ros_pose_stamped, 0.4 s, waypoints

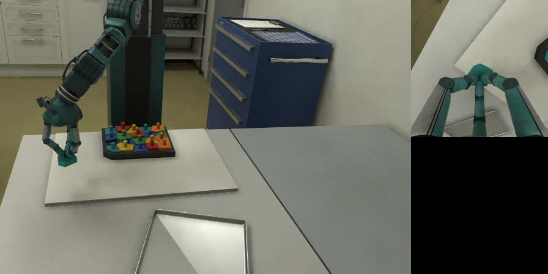R 480 -327 136, 0 0 -100, -10 100 0, 8, tips 0 -12 151, 11 6 152, -10 6 151. Base. Camera 1451 -353 691, -81 37 -46, 37 92 10
pose: {position: {x: 0.4798, y: -0.3269, z: 0.1356}, orientation: {x: -0.048, y: 0.999, z: 0.000, w: 0.000}}
gripper: {position: 0.0076}
thumb: {thumb_x: 0.0000, thumb_y: -0.0123, thumb_z: 0.1512}
index: {index_x: 0.0107, index_y: 0.0062, index_z: 0.1517}
middle: {middle_x: -0.0102, middle_y: 0.0059, middle_z: 0.1514}
base: {forward: 0.0000, left: 0.0000, turn_left: 0.000}

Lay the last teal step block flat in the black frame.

pose: {position: {x: 0.4792, y: -0.3263, z: 0.1397}, orientation: {x: -0.048, y: 0.999, z: 0.000, w: -0.001}}
gripper: {position: 0.0000}
thumb: {thumb_x: 0.0000, thumb_y: -0.0043, thumb_z: 0.1469}
index: {index_x: -0.0011, index_y: -0.0011, index_z: 0.1444}
middle: {middle_x: 0.0015, middle_y: -0.0004, middle_z: 0.1442}
